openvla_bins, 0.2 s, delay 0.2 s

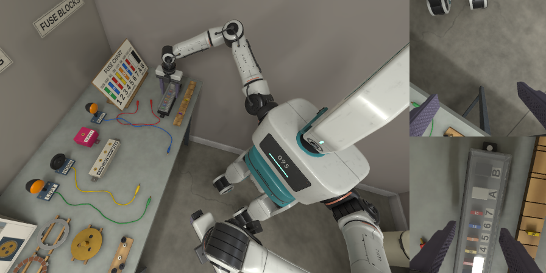R -200 -249 1077, -13 49 86, 96 27 -1, 72. L 4 311 539, -13 49 86, 51 78 -37, 128. Base. Camera 881, 13 -49 -86

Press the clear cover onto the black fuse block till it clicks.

135 118 108 128 128 128 143 128 128 128 128 128 128 255 128 128 128
